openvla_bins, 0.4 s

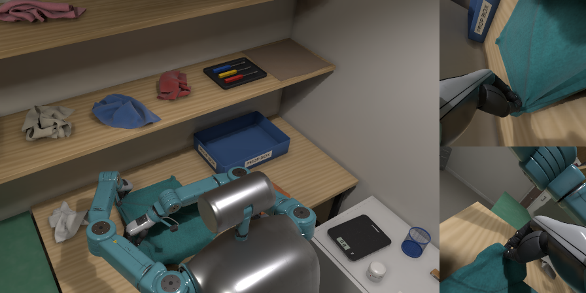R -319 363 1450, -29 82 50, -88 -1 -48, 0, tips 16 39 125, 22 51 126, 4 48 126. L -427 217 1685, -45 60 66, -60 35 -72, 0, tips 12 -41 124, 21 -45 124, 9 -53 126. Base. Camera 1311, 4 -76 -65

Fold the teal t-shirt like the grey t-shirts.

142 111 125 122 121 135 1 128 128 128 128 128 128 128 128 128 133 121 127 123 120 135 0 128 128 128 128 128 128 128 128 128 128 128 128
